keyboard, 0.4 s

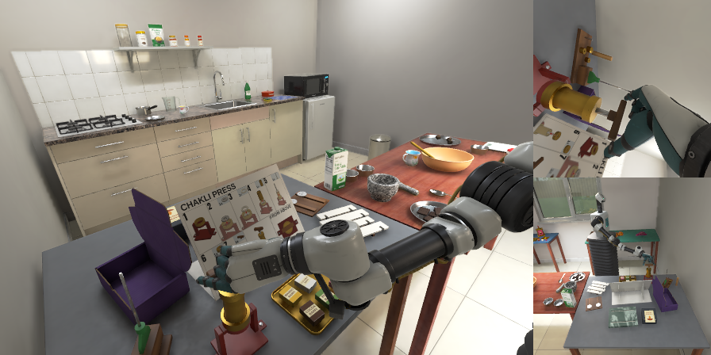R -88 359 386, -56 41 71, -79 -1 -62, 72, tips 15 -12 123, 15 105 124, 6 43 74, -10 40 66, -21 39 60. Base. Camera 594, -2 41 91, 100 5 0

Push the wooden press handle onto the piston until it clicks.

> f1 w1 x7 thumb 0 10 2 index 0 -5 2
